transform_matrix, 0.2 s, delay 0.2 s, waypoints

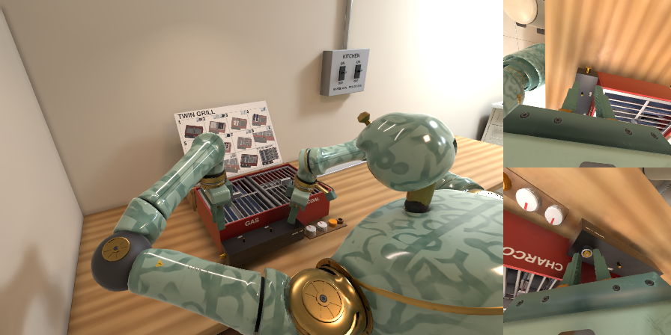R 474 21 101, 18 18 -97, -71 71 0, 23. L 473 268 177, 0 -1 -100, 100 -1 0, 28. Base. Camera -81 432 606, 81 -40 -43, -46 -89 -4
right matrix: -0.686 -0.705 0.180 0.474 -0.682 0.709 0.179 0.021 -0.254 0.000 -0.967 0.101; gripper: 0.023
left matrix: 0.015 1.000 -0.004 0.473 1.000 -0.015 -0.014 0.268 -0.015 -0.004 -1.000 0.177; gripper: 0.028
base: 0.000 0.000 0.000

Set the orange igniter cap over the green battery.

right matrix: -0.691 -0.700 0.184 0.474 -0.676 0.715 0.180 0.021 -0.258 0.000 -0.966 0.131
left matrix: 0.015 1.000 -0.005 0.472 1.000 -0.015 -0.016 0.268 -0.016 -0.005 -1.000 0.178
